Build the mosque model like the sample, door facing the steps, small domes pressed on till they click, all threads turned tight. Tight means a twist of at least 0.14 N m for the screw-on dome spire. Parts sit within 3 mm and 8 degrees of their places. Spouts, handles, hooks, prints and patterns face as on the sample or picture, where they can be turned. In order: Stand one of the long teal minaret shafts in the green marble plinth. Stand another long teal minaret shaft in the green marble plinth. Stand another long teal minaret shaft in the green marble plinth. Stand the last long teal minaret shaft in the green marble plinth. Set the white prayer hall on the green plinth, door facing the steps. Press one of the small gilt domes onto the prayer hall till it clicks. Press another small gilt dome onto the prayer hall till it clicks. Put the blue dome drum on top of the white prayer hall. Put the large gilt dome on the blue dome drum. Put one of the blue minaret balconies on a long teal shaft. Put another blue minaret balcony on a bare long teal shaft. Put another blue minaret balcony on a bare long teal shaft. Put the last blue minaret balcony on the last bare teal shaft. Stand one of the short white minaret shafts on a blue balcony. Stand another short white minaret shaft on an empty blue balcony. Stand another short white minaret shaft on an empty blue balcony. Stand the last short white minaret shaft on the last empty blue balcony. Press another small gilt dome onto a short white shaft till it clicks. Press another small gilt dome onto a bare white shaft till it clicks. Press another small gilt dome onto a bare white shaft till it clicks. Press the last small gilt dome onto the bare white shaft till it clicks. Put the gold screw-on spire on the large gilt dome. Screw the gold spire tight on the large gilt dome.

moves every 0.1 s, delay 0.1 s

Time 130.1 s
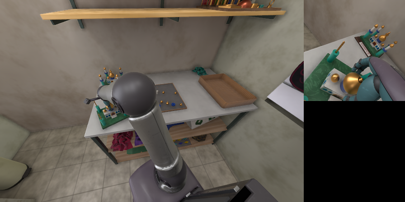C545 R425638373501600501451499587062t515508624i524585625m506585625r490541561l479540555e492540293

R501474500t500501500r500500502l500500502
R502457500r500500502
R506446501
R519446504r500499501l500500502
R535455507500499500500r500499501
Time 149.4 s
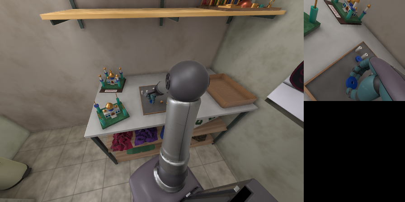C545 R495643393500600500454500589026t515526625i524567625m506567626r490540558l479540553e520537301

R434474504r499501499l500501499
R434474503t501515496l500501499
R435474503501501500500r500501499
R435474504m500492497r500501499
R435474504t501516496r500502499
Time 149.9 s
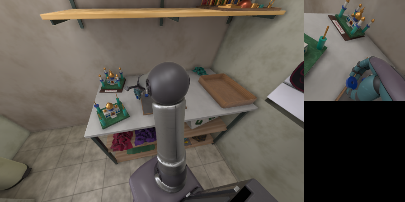C545 R469633395500600500455500589026t515526624i524567625m506567625r490542556l478541551e508538299

R435474504500502501500m500491497
R435474504i499493498
R436475503t501517495
R441478503
R448484502
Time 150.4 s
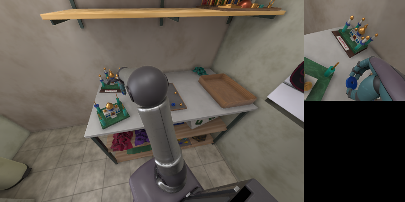C545 R443623397500600500456500590025t515527624i524567625m507567625r490543556l478541551e496540300

R460493502
R470500501
R483503501
hold
hold
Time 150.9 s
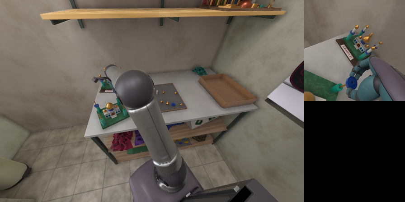C545 R432622397500600500456500590025t515527624i524567625m507567625r490543556l478541551e490543301

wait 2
R501500500
hold
R502500499502500498500
R502501499503500497500
R501504498
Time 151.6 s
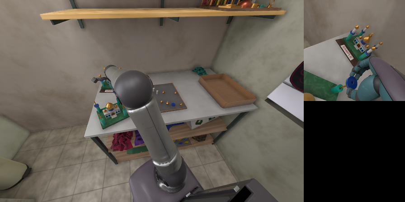C545 R431623398501600501456499590025t515527624i524567625m507567625r490543556l478541551e489544301

R501508499
R501511499
R502512499
R501514499
R501516500
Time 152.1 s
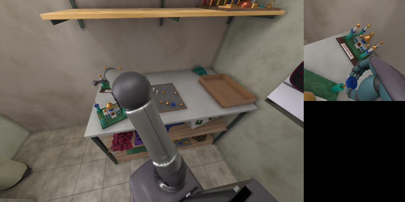C545 R431627397502600502456499590025t515527624i524567625m507567625r490543556l478541551e488544301

R501519500
R501520500
R501519499
R501517499
R501515499
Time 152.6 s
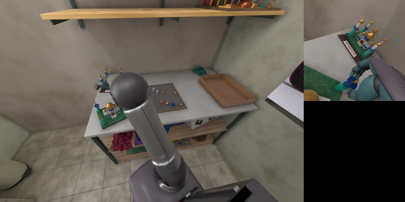C545 R431635397503600502456499590025t515527624i524567625m507567625r490543556l478541551e486546303

R501513500
R501509500
R501506500
R501503499
hold
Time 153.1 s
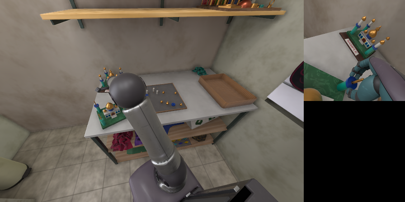C545 R431639397502600502456499590025t515527624i524567625m507567625r490543556l478541551e485547304

hold
Rt501513497i499495499m499492497
Rt500504499i500498499m500497499
Rt500499500i500501500m500501500
Rt500497500i500503500m500503500
Rt500495500i500505500m500505500
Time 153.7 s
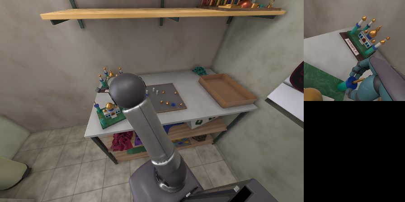C545 R431639397502600502456499590028t515525624i524568625m506568625r490543556l478541551e485547304

R502500500t500493500i500508500m500508500r500498504l500499501
Ri500505500m500506500r500499503l500498505
Rt500497500m500503500r500498507l500499504
R501497500r500500504l500499503
R501487500r500500504l501500502
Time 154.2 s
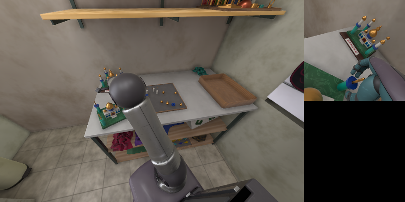C545 R432639397502600502456499590042t515518624i524575625m506576625r490541561l478540555e485547305

R502475500r500500502
R506460499r500500502l501500502
R514453499500501500500r500500502l500500502
R533464499r500500502
R552482499500502500500r500499501l500500502
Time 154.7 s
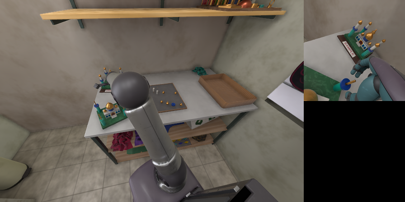C545 R433629397502600503456499590042t515518624i524575625m506576625r490541565l479540558e488544302

R566500499499503500500r500499501
R571509499499504500500
R572513499499504500500
R573514498500504501500
R573514498500504501500
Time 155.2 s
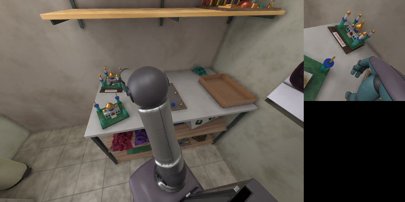C545 R459628397503600502460500592042t515518624i524575625m506576625r490540566l479539560e503538298

R573514498500505501500
R573514499499505500500
R573514499499505500500
R573514498499504500500
R572514498500504501500
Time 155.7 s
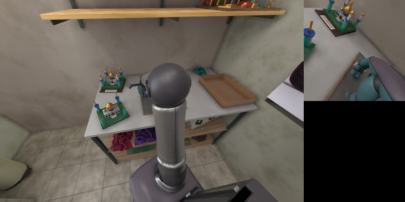C545 R487633397502600501466500594042t515518624i524575625m506576625r490540566l479539560e513536297

R572515498500504501500
R572514499500505501500
R572514498500505500500e520502508
R572514498500504500500
R572515498500504500500
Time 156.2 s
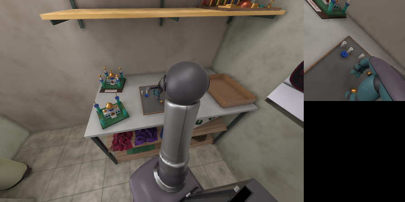C545 R516639397500600501472500596042t515518624i524575625m506576625r490540566l479539560e522537300

R571516498499504500500
R564518498
R555521498500503500500
R540523498
R526523499
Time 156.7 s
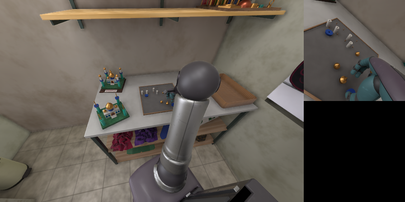C545 R541647397500600500477500597042t515518624i524575625m506576625r490540566l479539560e532540306

R513517499500500500500
hold
hold
hold
hold
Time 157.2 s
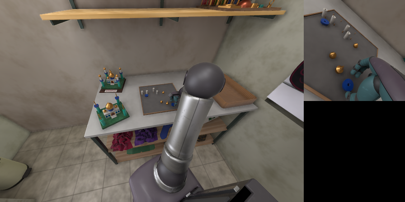C545 R546652396500600500477500597042t515518624i524575625m506576625r490540566l479539560e536541308

R500503498
R501507498
R501510498
R500511499
R500510499
R500508499
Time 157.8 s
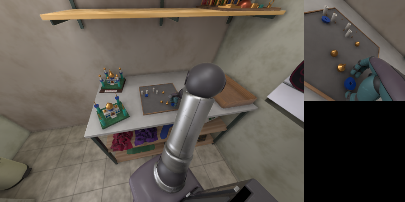C545 R546655396500600500477500597042t515518624i524575625m506576625r490540566l479539560e537542309

hold
hold
hold
hold
Rt500505500i499496500m500495500
hold
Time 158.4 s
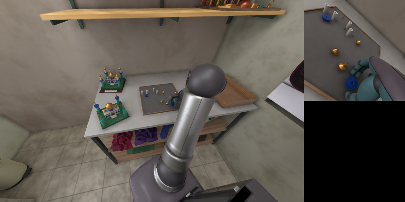C545 R546657396500600500477500597041t515519624i524574625m506575625r490540566l479539560e539543310

Rt500505500i500496500m500495500
Rt500504500i500496501m500495500
Rt500504500m500495500
Rt500504500i500496500m500495500
Rt500499500i500493500m500499500
